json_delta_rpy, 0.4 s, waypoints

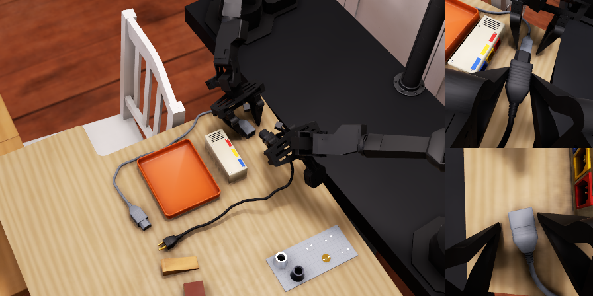R 295 -83 895, -6 48 -87, 99 10 -2, 53. L 301 26 970, 8 -68 -73, -99 -10 -2, 29. Camera 972 773 2401, -32 -46 -83, -84 54 2

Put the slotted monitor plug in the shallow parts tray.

{"right": {"position": {"x": -3.2, "y": -4.5, "z": -0.8}, "rotation": {"roll": -1.6, "pitch": 1.2, "yaw": -0.1}}, "left": {"position": {"x": 13.6, "y": -1.3, "z": 13.4}, "rotation": {"roll": -0.4, "pitch": -0.2, "yaw": 0.3}, "grip": 0.29}}
